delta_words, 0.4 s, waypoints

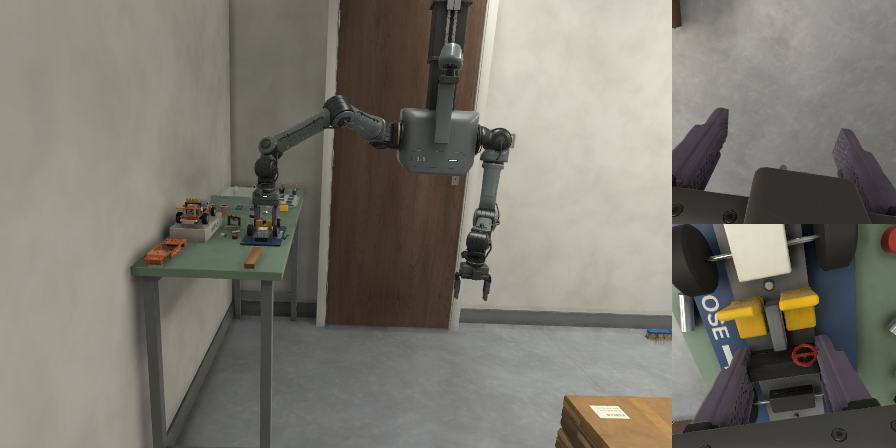R -246 429 1651, 0 100 0, -100 0 -2, 53. L 528 642 1541, 0 100 0, -100 0 6, 94. Base. Camera 1325, 1 25 97, 100 -5 0

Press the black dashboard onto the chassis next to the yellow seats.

R tipaway 0 open 15 L right 1 away 1 B500500500
